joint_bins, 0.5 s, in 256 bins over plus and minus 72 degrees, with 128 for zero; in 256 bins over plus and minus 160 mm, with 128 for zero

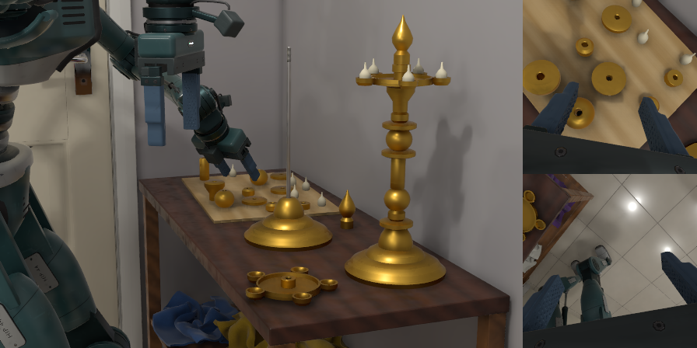R joints 93 95 -87 129 -86 95 -127, 301 -389 1020, 1 0 -100, -33 -94 -1, 110. L joints 38 51 -76 116 13 -96 116, 409 304 807, 42 48 -77, 76 -64 1, 69. Torso joints 424. Base. Camera 341 -1462 1199, 6 97 -22, 100 -7 0

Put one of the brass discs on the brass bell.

128 128 128 128 128 128 128 255 126 128 128 119 126 137 127 159 128 128 128 128
